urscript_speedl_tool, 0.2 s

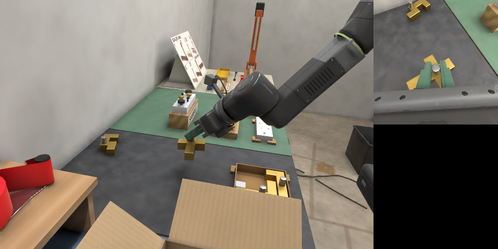R 31 335 655, -58 70 42, 56 -3 83, 15. Base. Camera 450, 2 42 91, 100 -5 0

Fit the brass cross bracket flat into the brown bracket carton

speedl(in_tool([-0.172, 0.079, -0.185, -0.13, 0.06, 0.18]), a=5)
rq_move(254)
set_base([0.000, 0.000, 0.00])
